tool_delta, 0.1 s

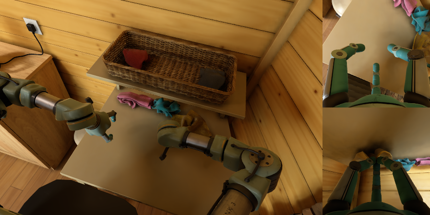R 122 766 420, 23 88 41, -54 -24 81, 1, tips 0 -9 148, 7 5 149, -6 4 149. L -175 685 418, 12 91 41, 58 -40 71, 60, tips 0 38 146, 33 -19 147, -33 -19 147. Base. Camera 874, 6 79 61, 100 -7 0

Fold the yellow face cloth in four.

R511499485500504497520t500521488i475485481m524485481 L500500500500500500501t500500501i500500500m500500500 B500500500
